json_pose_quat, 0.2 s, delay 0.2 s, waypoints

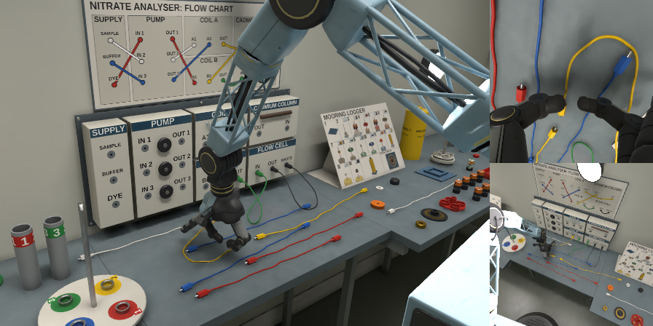R 737 68 31, 8 -14 -99, 98 19 5, 16, tips 0 -21 158, 30 125 157, 0 19 160, -30 124 157. Base. Camera 13 701 652, 67 -65 -37, -68 -73 3
{"arm": {"position": [0.737, 0.068, 0.031], "rotation": [0.075, 0.638, 0.766, -0.028], "gripper": 0.016, "thumb": [0.000, -0.021, 0.158], "index": [0.030, 0.125, 0.157], "middle": [0.000, 0.019, 0.160], "ring": [-0.030, 0.124, 0.157]}, "base": [0.000, 0.000, 0.000]}

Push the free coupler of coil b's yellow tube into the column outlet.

{"arm": {"position": [0.739, 0.047, 0.062], "rotation": [0.080, 0.713, 0.696, -0.042], "thumb": [0.000, -0.022, 0.158]}}
